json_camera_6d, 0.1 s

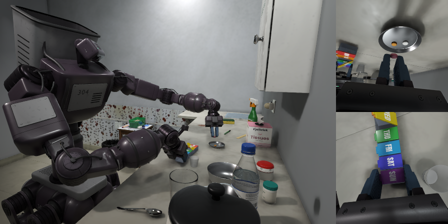R 54 203 898, 32 65 69, 87 9 -49, 46. L 262 127 1091, -1 95 -31, 100 -2 -8, 12. Camera 1152, 1 -98 -18
{"right": {"position": [0.054, 0.203, 0.898], "rotation": [0.379, -0.755, 0.536, 0.868, 0.090, -0.488], "gripper": 0.046}, "left": {"position": [0.262, 0.127, 1.091], "rotation": [0.077, 0.311, 0.947, 0.997, -0.016, -0.076], "gripper": 0.012}}

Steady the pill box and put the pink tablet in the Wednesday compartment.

{"right": {"position": [0.054, 0.204, 0.898], "rotation": [0.379, -0.755, 0.535, 0.868, 0.090, -0.487], "gripper": 0.043}, "left": {"position": [0.246, 0.117, 1.083], "rotation": [0.225, 0.277, 0.934, 0.974, -0.027, -0.226], "gripper": 0.010}}
